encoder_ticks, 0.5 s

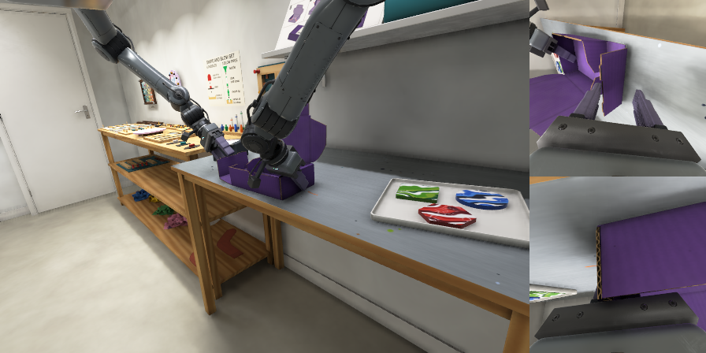R joints 54 30 -126 95 11 -61 109, 410 -122 822, 64 3 -77, -4 100 0, 14. L joints 43 57 -95 92 -16 13 111, 380 189 863, 15 -70 -69, 9 71 -70, 57. Torso joints 664. Base. Camera -108 -612 1083, 60 74 -31, 76 -65 -9
2659,2385,617,3133,2177,1352,3284,14,2534,2700,963,3099,1861,2195,3307,57,664,0,0,2048

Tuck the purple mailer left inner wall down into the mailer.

2663,2369,584,3116,2219,1349,3277,11,2541,2724,967,3122,1851,2196,3307,57,664,0,0,2048
